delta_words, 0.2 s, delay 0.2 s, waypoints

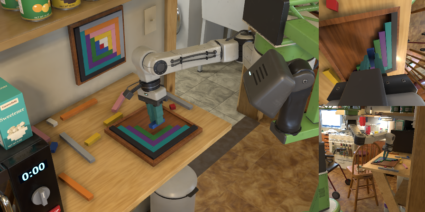R -10 865 1084, 15 98 -14, 70 -21 -69, 19. Base. Camera 1921, 0 60 80, 100 0 0

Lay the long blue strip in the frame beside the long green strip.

R down 22 near 4 ccw 1 close 19 B500500500
